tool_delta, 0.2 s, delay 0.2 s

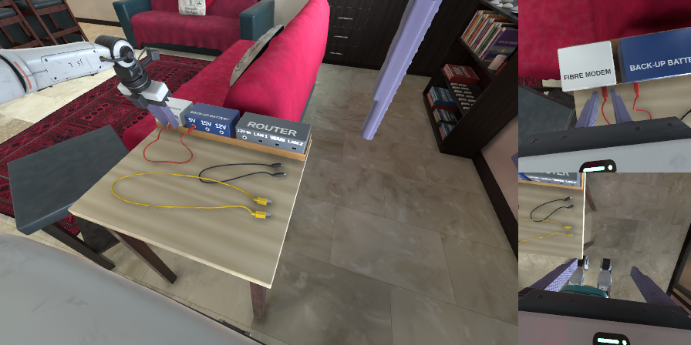R 184 136 165, 0 100 0, 93 0 -37, 128. L -301 426 602, 10 95 29, 95 0 -32, 30. Base. Camera 483, 0 75 67, 100 0 0

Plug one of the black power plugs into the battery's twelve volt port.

R500500500 L499500491500500500500 B500500500
